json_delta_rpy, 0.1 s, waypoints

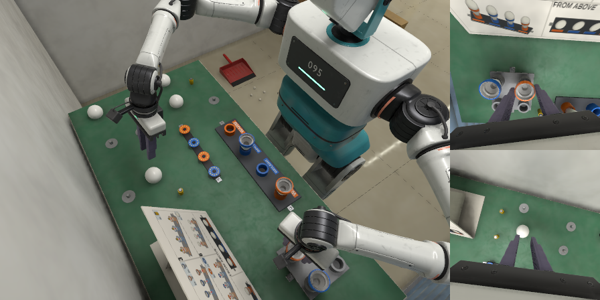R 588 -160 146, 20 2 -98, 10 -99 0, 30. L 378 299 78, -10 -2 -99, 20 -98 0, 53. Base. Camera 639 329 848, -30 -44 -85, -84 54 1

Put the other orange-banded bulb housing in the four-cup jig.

{"left": {"position": {"x": 0.8, "y": -0.4, "z": 16.1}, "rotation": {"roll": 0.3, "pitch": -0.7, "yaw": -0.5}, "grip": 0.33}, "base": {"forward": -0.1, "left": 0.0, "turn_left": 0.0}}
